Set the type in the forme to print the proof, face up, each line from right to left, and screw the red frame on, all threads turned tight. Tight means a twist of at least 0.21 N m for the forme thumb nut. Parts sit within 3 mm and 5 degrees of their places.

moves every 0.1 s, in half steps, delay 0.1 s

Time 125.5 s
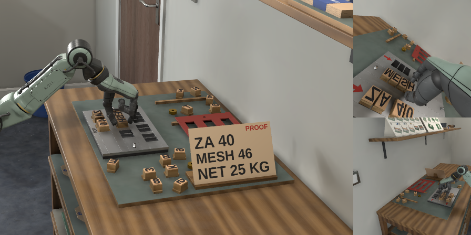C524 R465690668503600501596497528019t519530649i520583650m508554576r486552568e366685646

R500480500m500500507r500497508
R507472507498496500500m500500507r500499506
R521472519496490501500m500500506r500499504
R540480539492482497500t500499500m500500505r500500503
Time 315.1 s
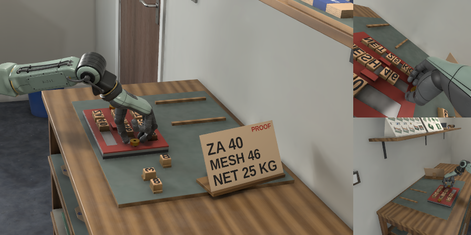C524 R474690638503600501595497532027t519533649i530578650m508578649r486548578e364648643

R529504421t500501500m499493499
R547502461t499499500m499490498
R537502517i498492499m500497500
R503498568i499498500m500501500
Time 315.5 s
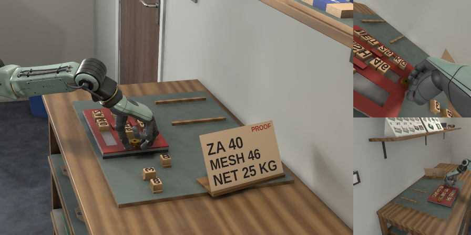C524 R479690627503600502595497532026t520534648i531580650m508578650r486548579e370647640

R470498573m500501500r500500501
R449498537t508506500i500501500m500501500
R461498479t506508500
R498502428t501502500
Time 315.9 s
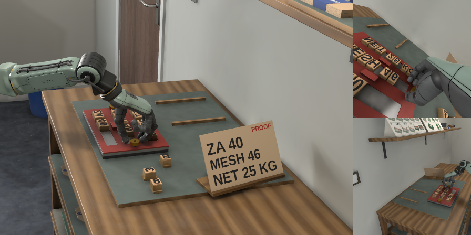C524 R474690638503600501595497532027t519532649i530578650m508578650r486548579e364648643

R530504423m499493498
R547504461i499496499m499490497
R537502517i499492499m500498500
R503498568i500498500
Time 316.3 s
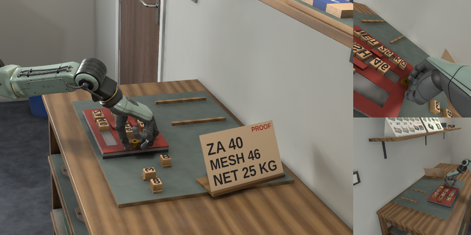C524 R479690627503600502595497532026t520534649i531580650m508578650r486548579e370647640

R470498573
R449498537
R461498481t506508499
R496502430t501502500
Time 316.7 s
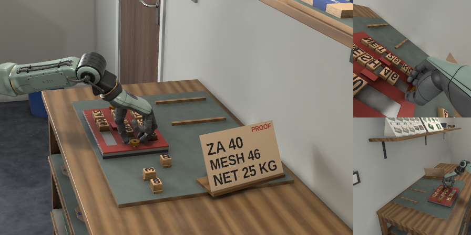C524 R474690638503600501595497532026t519532649i531578650m508578650r486548579e364648643

R529504421m499494498
R547504461m499490496
R537502517i498492498m500498499
R503498568i500498499
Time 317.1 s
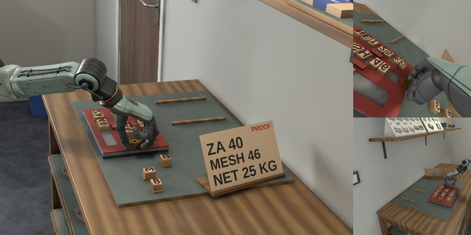C524 R479690627503600502595497532026t520534649i531580650m508578650r486548579e370647640

R470498573m500501501
R449498537i500501500
R461498479t506508499
R498502430t501502500
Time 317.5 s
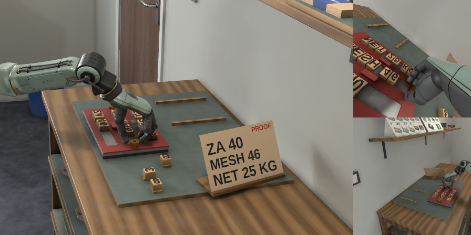C524 R474690638503600501595497532026t519533649i531578650m508578650r486548579e364648643

R532504423m499493498
R547504461t499499500i499497500m499490497
R535502517i499493499m500498499
R501498568i500498500
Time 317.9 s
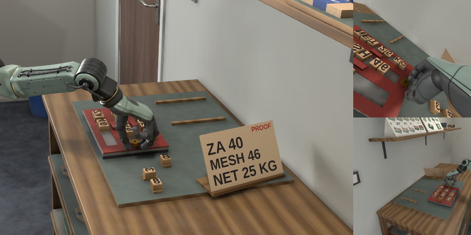C524 R479690627503600502595497532025t520535649i531580650m508578650r486548579e370647640

R470498573
R450498535t508506499
R455498498t506507499
R477502491t501502500
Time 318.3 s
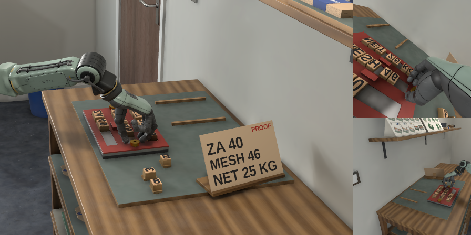C524 R474690638503600501595497532026t519533649i531578650m508578649r486548579e364648643

hold
R497502496t499499500m499493498
Rm499492498
R503502475m499491498
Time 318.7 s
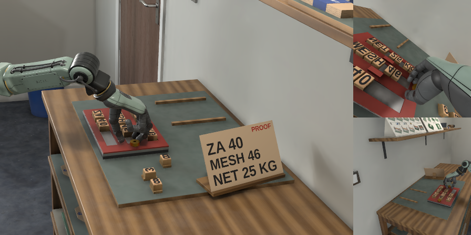C524 R472689637503600501595497532027t520534649i531578650m509584651r486548579e361648644

R519502435m499490498
R536504422m498487497
R547504461m498486495
R535502517i498493498m500499499
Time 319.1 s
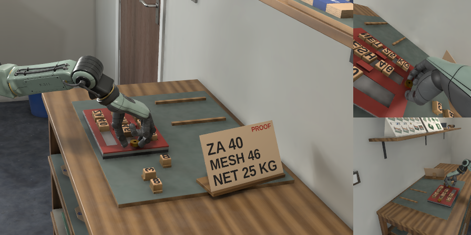C524 R476690628503600502594497533028t520534648i532584651m508576650r486548579e368648641

R501498568m501504501
R470498573i500501500m501505502
R450498535t507506500m500504501
R463500481t505507500i500501501
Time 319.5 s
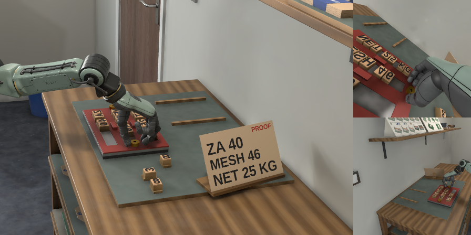C524 R477690636502600501595498532030t516528649i530577649m508576649r486548579e367648643

R498502430t501502500
R529504421m500494499
R547504461m500490498
R537502517i499492498m500498500
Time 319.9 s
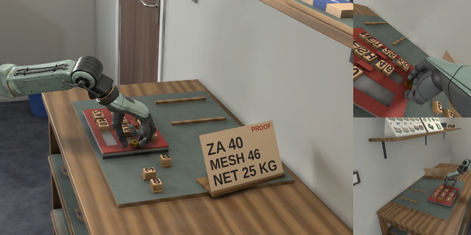C524 R476690628503600501595496532029t520534649i532585651m508580650r486548579e367648641

R503498568i500498499
R470498573
R449498537
R461498479t506508499
